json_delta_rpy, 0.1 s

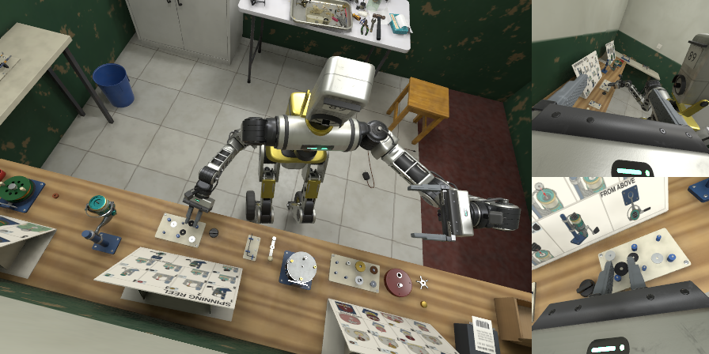R 299 -464 67, 71 -33 -62, -42 -91 0, 25. L 415 166 546, -11 -98 -15, -98 8 19, 110. Base. Camera 625 -291 1161, -44 11 -89, 4 99 11

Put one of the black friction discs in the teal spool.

{"right": {"position": {"x": -2.6, "y": -19.2, "z": 13.8}, "rotation": {"roll": 0.0, "pitch": 0.0, "yaw": -1.9}, "grip": 0.20}}
